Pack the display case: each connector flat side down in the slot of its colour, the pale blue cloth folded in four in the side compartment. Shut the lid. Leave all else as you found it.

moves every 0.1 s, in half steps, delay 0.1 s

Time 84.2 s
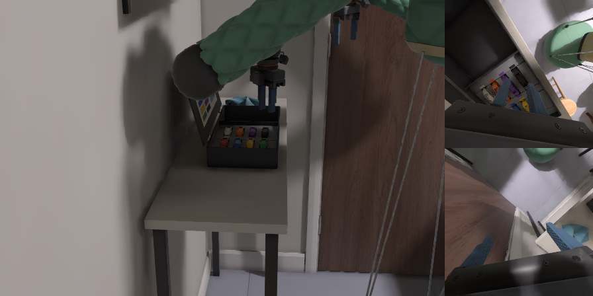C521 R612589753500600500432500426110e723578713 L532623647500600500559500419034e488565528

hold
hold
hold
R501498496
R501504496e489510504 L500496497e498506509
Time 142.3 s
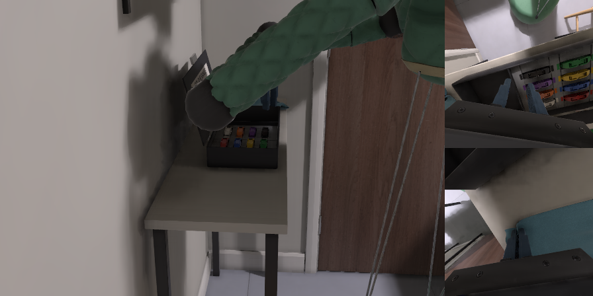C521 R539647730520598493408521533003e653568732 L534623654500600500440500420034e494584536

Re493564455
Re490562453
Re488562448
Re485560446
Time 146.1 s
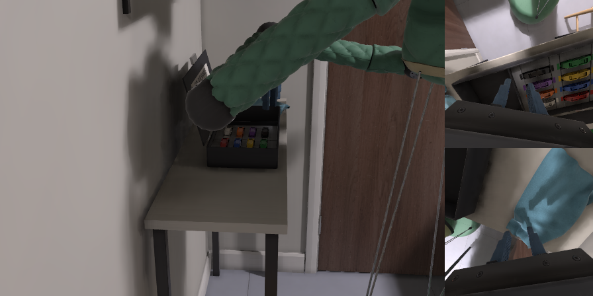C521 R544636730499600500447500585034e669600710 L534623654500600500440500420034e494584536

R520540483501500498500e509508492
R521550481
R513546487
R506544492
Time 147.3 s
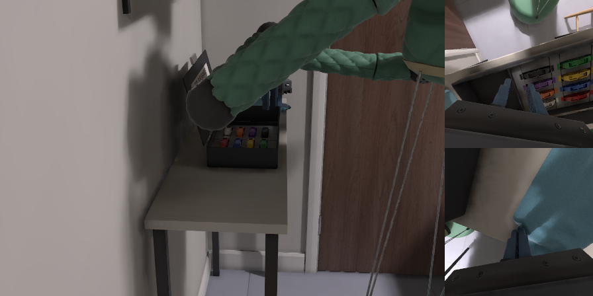C521 R548650727500600500446500584003e672603707 L534623654500600500440500420034e494584536

R506492500500484500500 L486500545500504500500
R507486501500474500500 L475502573500506500500e505498569
R509478502500466500500 L468502591500508500500e508494585
R509480502500462500500 L466502602500508500500e510490594
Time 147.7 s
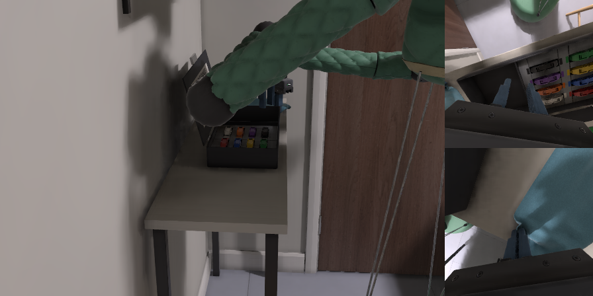C521 R548649728500600500438500578002e673602708 L531623663500600500438500421034e494583544

R509484502500464500500 L465502604502508501500e510484597
R506488500500464500500 L465502604502508501500e513482597
R504488498500462500500 L464502603502508501500e516480599
R506490500498462499500 L463502600502508501500e519478599
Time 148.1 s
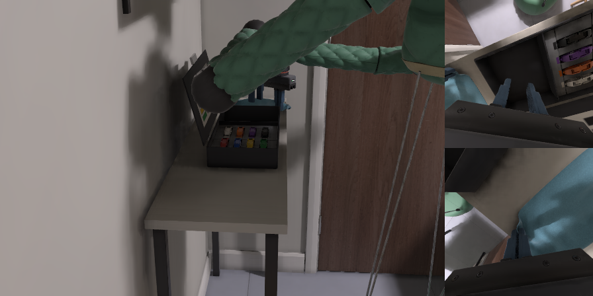C521 R550646728500600501420500559002e675598713 L524625685500600499434500425034e496581562

R507494498498462499500 L463504600502508501500e522476599
R504492498500460500500 L462502604502508501500e526470603
R506492500500462500500 L465502601502506501500e532468602
R506492500500464500500 L463500600502506501500e536466606
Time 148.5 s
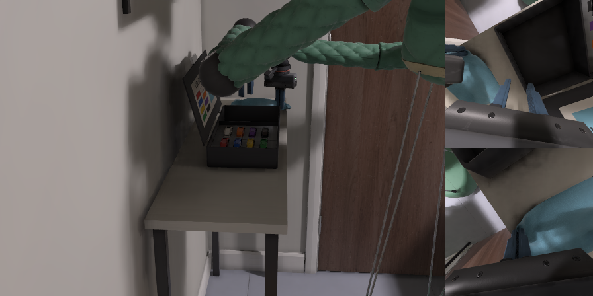C521 R551645728501600500408501538002e677594717 L518626704500600499430499429034e500576581

R506494500500464500500 L462502601502508501500e544462610
R504494498500470500500 L463506600502508501500
R503494500500480500500 L467512590502508501500
R501496498500490500500 L478524560
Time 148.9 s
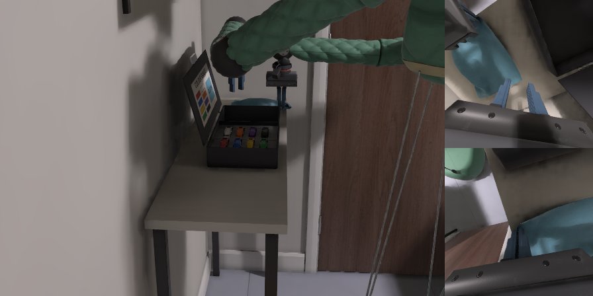C521 R552645729501600500401500513002e678591720 L511627726500600499426499432034e508568601

L488528529
L494522508
hold
L500498497
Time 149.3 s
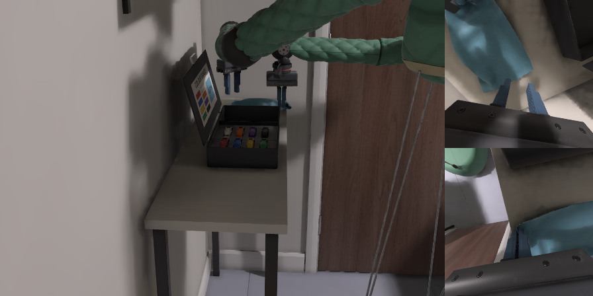C521 R552645729500600500400500506002e678590720 L507633737500600499425499434034e514565611

hold
hold
hold
L500496497
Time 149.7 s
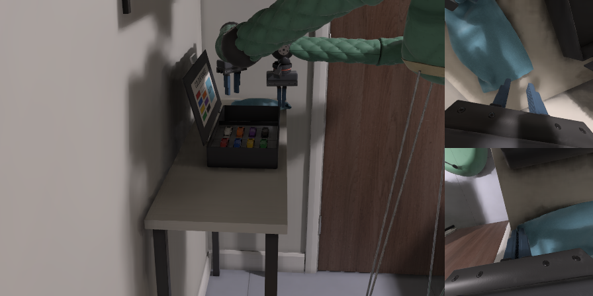C521 R552645729500600500400500507002e678590720 L507633737500600499425499434034e514565611

hold
L500494494
R500496494 L498494493
hold
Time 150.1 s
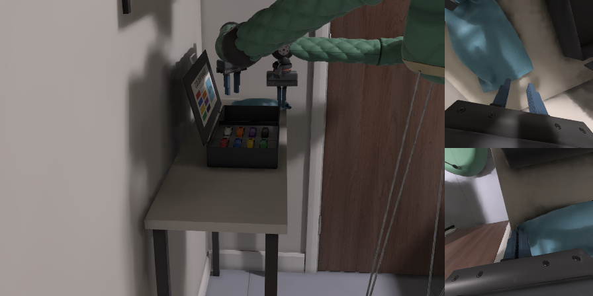C521 R552645729500600500400500507002e678590720 L506633737500600499425499434034e514565611

R500496497
hold
hold
L504510477500502500500
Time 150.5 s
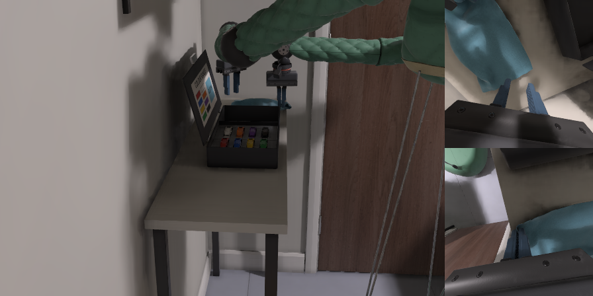C521 R552644729500600500400500507002e678590720 L506633737500600499425499434034e513565610

L506526458
L505540457
L505542473e517524496
L503540487e528522510
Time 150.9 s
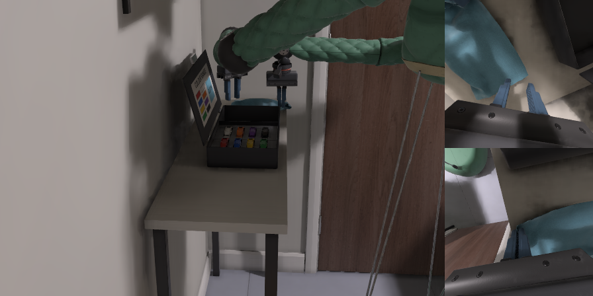C521 R552644729500600500400500507002e678590720 L507638731500600499424499435034e511569605

L504544493e529516519
L501540498e528508523
L500534497
L501520496
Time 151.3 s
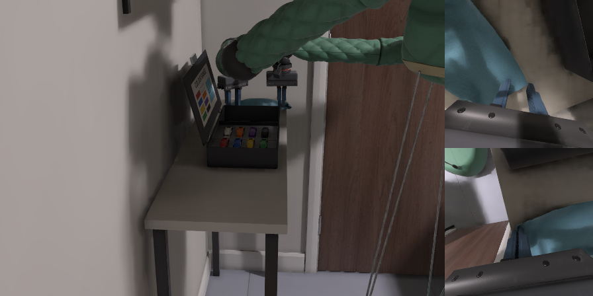C521 R552645729500600500400500507002e678590720 L507648730500600499424499435034e514573604

hold
L500500494503500500490
L500500497500500500490
L500500497500500500490
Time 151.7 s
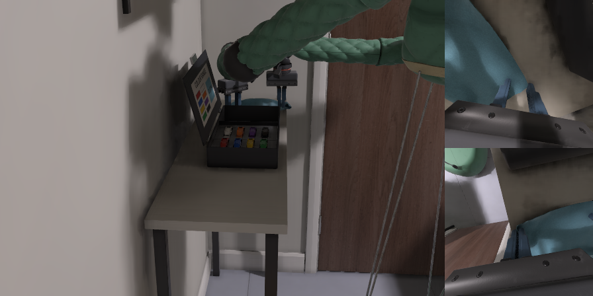C521 R552644729500600500400500507002e678590720 L507650730500600499424499435034e515574604

L501500498500500500490
L501500496500500500490
L501500496500500500491
L501500496500500500493
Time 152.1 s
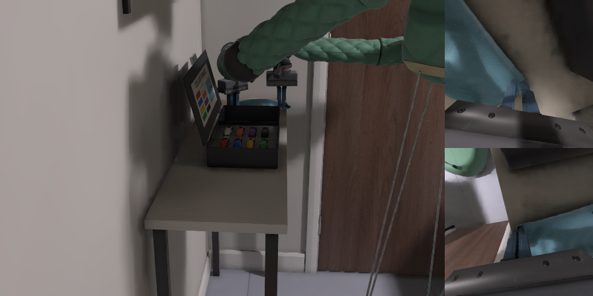C521 R552644729500600500400500507002e678590720 L507650730500600500424500435014e515574605

L498500496500500500495
hold
hold
hold
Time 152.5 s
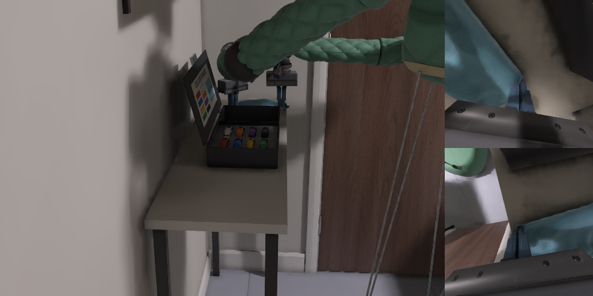C521 R551644729500600500400500507002e678590720 L507650730500600500424500435003e515574605

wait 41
R509474505500492500500 L508476491502494501500
R517450514500486500500e505472522 L516450487502488501500
R526422525500478500500 L525420482500482500500
R532406530500472500500 L535400477500476500500e486490491
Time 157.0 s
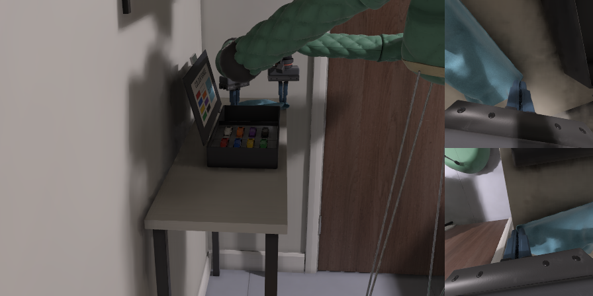C521 R554638731500600500400500500002e680588722 L509644729500600500428500431003e513573602

R537400536498468499500 L543394473500470500500e488496490
R536408541500464497500 L550402471500468500500e494498495
R535418545500460497500 L557412472500466500500e500502497
R531434541500460500500 L560426472498466499500e506506502
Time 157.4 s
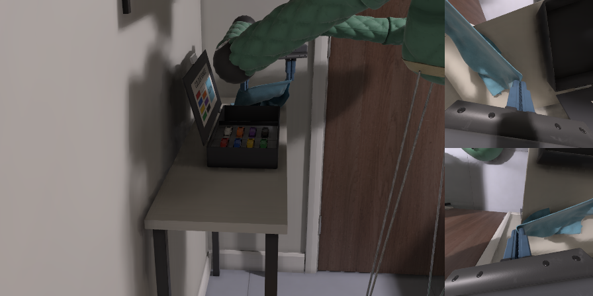C521 R561619739500600500403500476002e686577730 L519624724499600500444500417003e508573597

R529446543500460500500 L564438473498464499500e512512505
R527450543501460498500 L569442474500464500500e514510509
R523454541500460497500 L573446475500464500500e503492513
R523458538501460498500 L575450476498464499500e499482517
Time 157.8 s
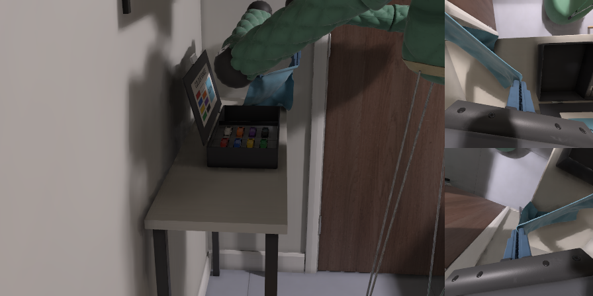C521 R567609748500600500414500450002e692568736 L532612719500600501466501406003e509575595

R519462534500460500500 L576452480498464499500e494472523
R517464533500460500500 L579456483499464502500e490460528
R514464530501460498500 L581456487499464502500e482440534
R512464529501460498500 L583454488498464499500e488440539
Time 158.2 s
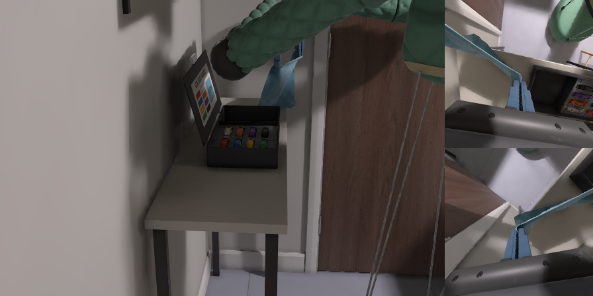C521 R570602755500600500431500428002e695561739 L548604716499600500490500400003e506571597

R509466523501460498500 L581456490498466499500e494444542
R507468519500462500500 L579460493498468499500e505458544
R507474511502472501500 L562468495498474499500e508464538
R505480507502480501500 L544476495498482499500e503462531
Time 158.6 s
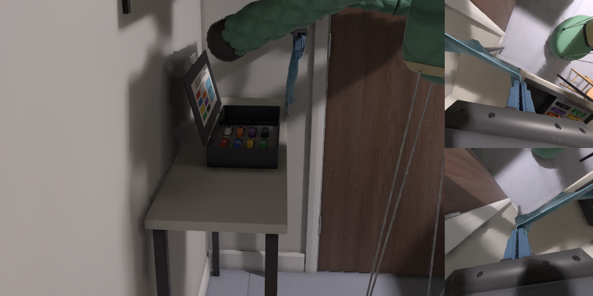C521 R572595760500600499453499412002e697555742 L564596715500600500514500401003e504560604

R502488504 L522484495e500470521
R499494502501496498500
hold
L500496494500500500500
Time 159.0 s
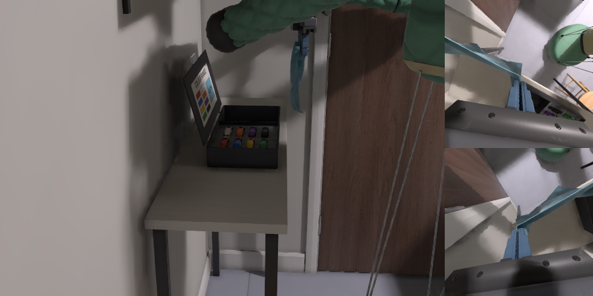C521 R573594761500600499459499409002e697553742 L568594715500600500520500402003e504554607

hold
hold
hold
hold
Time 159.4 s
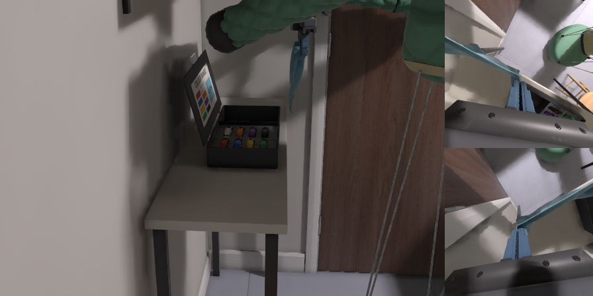C521 R573594761501600499459499409002e697553742 L568594715500600501520501402003e504554607

hold
hold
hold
R500498500
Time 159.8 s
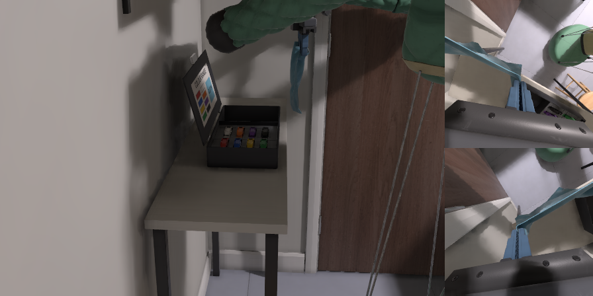C521 R573594761501600499459499409002e697553742 L568594715500600501520501402003e504554607

hold
hold
hold
hold
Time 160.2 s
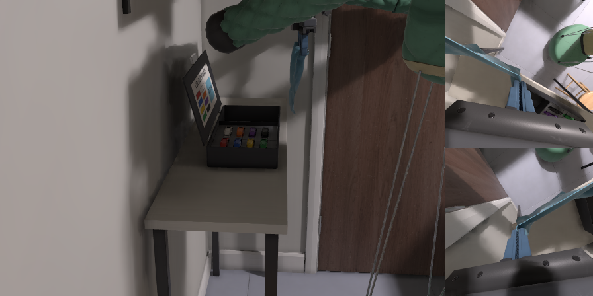C521 R573594761501600499459499409002e697553742 L568594715500600501520501402003e504554607

hold
hold
hold
hold
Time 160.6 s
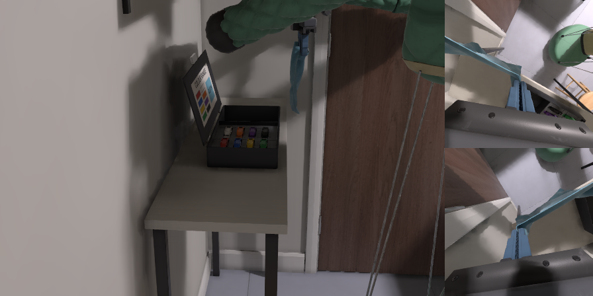C521 R573594761501600499459499409002e697553742 L568594715500600501520501402003e504554607

hold
hold
hold
hold
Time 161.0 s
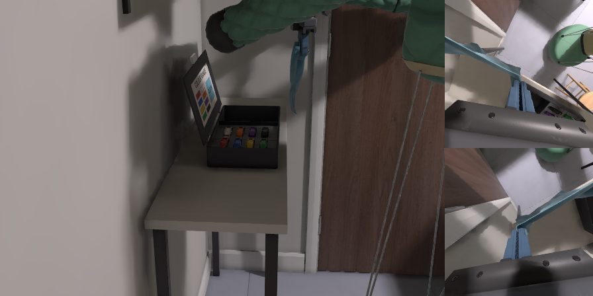C521 R573594761501600499459499409002e697553742 L568594715500600501520501402003e504554607

hold
hold
hold
hold
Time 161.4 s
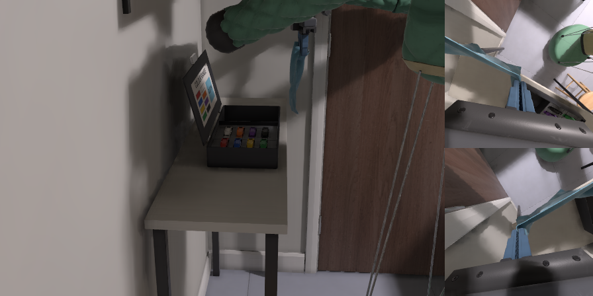C521 R573594761501600499459499409002e697553742 L568594715500600501520501402003e504554607

hold
hold
hold
hold
hold
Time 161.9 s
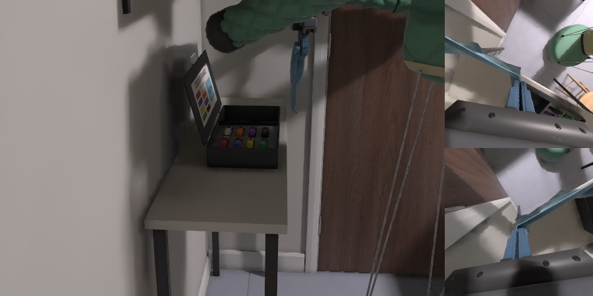C521 R573594761501600499459499409002e697553742 L568594715500600501520501402003e504554607

hold
hold
hold
R503520500 L504518495
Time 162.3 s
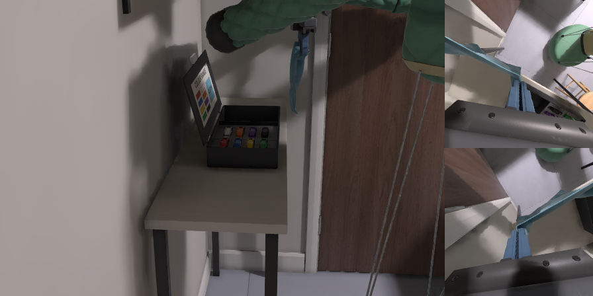C521 R573594761501600499459499409002e697553742 L568594715500600501520501402003e504554607

R504548498 L507544495
R507578498 L507574495
R500592500 L500590497
R472592500 L472592500
